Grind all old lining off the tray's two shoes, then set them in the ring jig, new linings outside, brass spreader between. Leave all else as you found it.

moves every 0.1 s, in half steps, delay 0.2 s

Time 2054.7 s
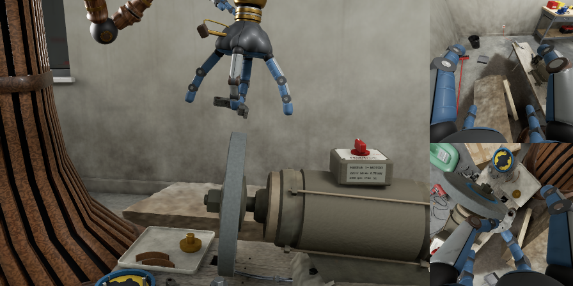C513 R506526479488598487529516594010t500482678i615500677m500512675r384500677e445461416 L519442632579550465508434425195t500610679i610500679m500390679r390500679e385475664

R483574567472532490500
R491546541483518494500
R497516517494506497500
hold
hold
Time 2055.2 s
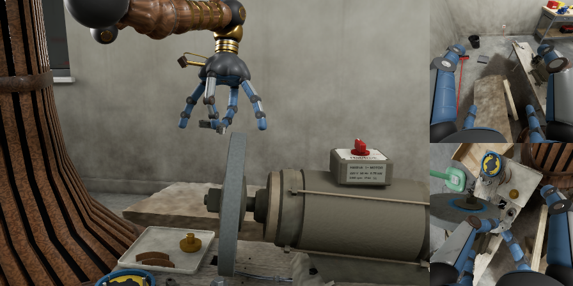C513 R500541493490595469552532579010t500482678i615500677m500512675r384500677e448472432 L520442632579550465508434425195t500610679i610500679m500390679r390500679e385475664

hold
hold
hold
hold
hold
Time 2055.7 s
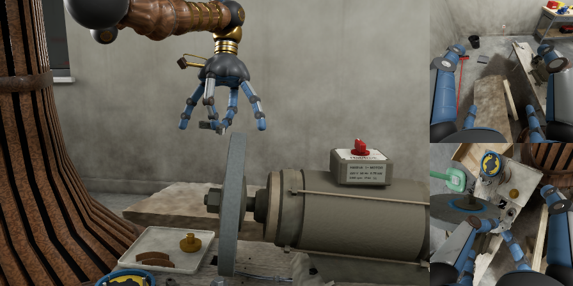C513 R500541493490595470552531580010t500482678i615500677m500512675r384500677e447472432 L520442632579550465508434425195t500610679i610500679m500390679r390500679e385475664

hold
R505518482501500513500
R508534462501498524500t500513493m501479486
R509540456502498526500
R508536462503500521500e506490486
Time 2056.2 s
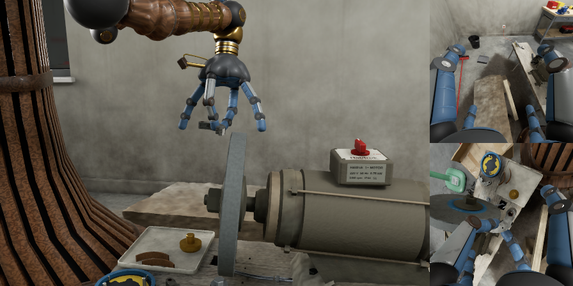C513 R500544490484594470550534580010t500482678i615500677m500512675r384500677e448472432 L519442632579550465508434425195t500610679i610500679m500390679r390500679e385475664

R507528469501500513500
R505518479
R502510490
hold
hold
